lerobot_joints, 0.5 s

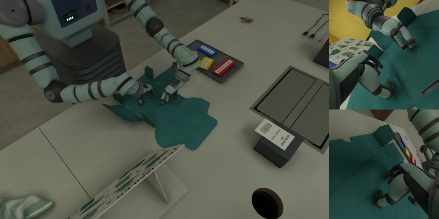R joints 41 15 -30 87 81 -91 -23, 478 -8 749, 9 -1 -100, 1 100 -1, 23, tips 13 14 90, 14 63 90, 5 37 61. L joints 54 13 -15 54 98 -92 -48, 567 36 763, 1 -22 -97, 0 97 -22, 27, tips 13 -12 90, 13 -67 92, 5 -37 62. Torso joints 208. Base. Camera 953 -413 1470, -41 45 -79, 76 65 -3
{"right_j1.pos": 40.9, "right_j2.pos": 15.3, "right_j3.pos": -29.8, "right_j4.pos": 87.0, "right_j5.pos": 80.6, "right_j6.pos": -91.3, "right_j7.pos": -23.0, "right_grip.pos": 29, "right_thumb_x.pos": 12.9, "right_thumb_y.pos": 14.0, "right_thumb_z.pos": 89.9, "right_index_x.pos": 13.8, "right_index_y.pos": 62.9, "right_index_z.pos": 89.5, "right_middle_x.pos": 5.4, "right_middle_y.pos": 36.7, "right_middle_z.pos": 60.7, "left_j1.pos": 53.7, "left_j2.pos": 12.5, "left_j3.pos": -14.7, "left_j4.pos": 54.1, "left_j5.pos": 98.4, "left_j6.pos": -92.2, "left_j7.pos": -48.1, "left_grip.pos": 34, "left_thumb_x.pos": 13.0, "left_thumb_y.pos": -12.0, "left_thumb_z.pos": 90.5, "left_index_x.pos": 13.2, "left_index_y.pos": -66.9, "left_index_z.pos": 91.7, "left_middle_x.pos": 5.4, "left_middle_y.pos": -36.6, "left_middle_z.pos": 62.5, "t1.pos": 207.6, "forward.pos": 0.0, "left.pos": 0.0, "turn_left.pos": 0.0}

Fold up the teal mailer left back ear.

{"right_j1.pos": 40.2, "right_j2.pos": 14.8, "right_j3.pos": -29.6, "right_j4.pos": 85.3, "right_j5.pos": 80.1, "right_j6.pos": -89.7, "right_j7.pos": -25.4, "right_grip.pos": 33, "right_thumb_x.pos": 13.0, "right_thumb_y.pos": 12.6, "right_thumb_z.pos": 90.7, "right_index_x.pos": 13.1, "right_index_y.pos": 66.1, "right_index_z.pos": 91.3, "right_middle_x.pos": 5.5, "right_middle_y.pos": 36.7, "right_middle_z.pos": 60.9, "left_j1.pos": 54.1, "left_j2.pos": 14.8, "left_j3.pos": -15.1, "left_j4.pos": 60.0, "left_j5.pos": 101.0, "left_j6.pos": -95.8, "left_j7.pos": -41.4, "left_grip.pos": 34, "left_thumb_x.pos": 12.5, "left_thumb_y.pos": -12.0, "left_thumb_z.pos": 90.3, "left_index_x.pos": 13.0, "left_index_y.pos": -66.2, "left_index_z.pos": 90.9, "left_middle_x.pos": 5.5, "left_middle_y.pos": -36.6, "left_middle_z.pos": 61.7, "t1.pos": 206.6, "forward.pos": -0.1, "left.pos": 0.0, "turn_left.pos": 0.0}
